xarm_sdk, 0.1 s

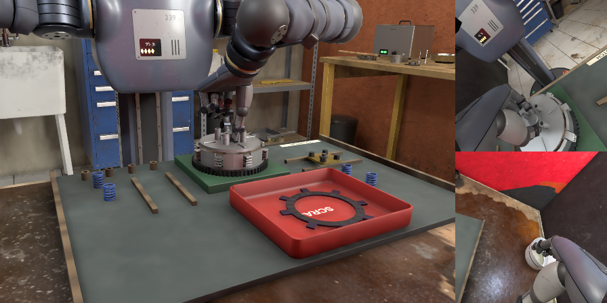R 461 -346 297, 0 0 -100, 92 -39 0, 96, tips 15 -12 123, 21 106 124, 4 106 125, -13 107 122, -28 104 102. L 449 40 85, -3 0 -100, 99 10 -3, 7, tips 16 -32 124, 16 -63 126, 7 -45 63, -10 -43 56, -22 -42 51. Camera 1061 -232 268, -87 38 -31, 40 92 2
right.set_servo_cartesian([461.4, -345.5, 296.7, 179.9, 0.0, 67.3])
right.set_gripper_position(850)
right.move_thumb(15.0, -12.0, 123.1)
right.move_index(21.1, 105.6, 124.2)
right.move_middle(4.0, 106.3, 125.3)
right.move_ring(-12.5, 106.7, 121.6)
right.move_little(-28.1, 104.4, 102.2)
left.set_servo_cartesian([448.7, 40.3, 84.8, -178.3, 0.1, 95.6])
left.set_gripper_position(61)
left.move_thumb(15.8, -31.8, 124.4)
left.move_index(16.4, -62.6, 125.6)
left.move_middle(6.5, -44.8, 62.7)
left.move_ring(-10.1, -43.2, 55.7)
left.move_little(-21.8, -41.7, 50.9)

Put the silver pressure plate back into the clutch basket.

right.set_servo_cartesian([461.1, -345.8, 296.7, 179.9, 0.0, 67.3])
left.set_servo_cartesian([448.8, 40.3, 79.8, -178.4, 0.1, 95.6])
left.set_gripper_position(0)
left.move_thumb(18.1, -49.8, 118.4)
left.move_index(18.5, -45.8, 119.6)
left.move_middle(6.5, -44.9, 63.4)
left.move_ring(-10.2, -43.5, 55.5)
left.move_little(-21.1, -40.9, 51.6)
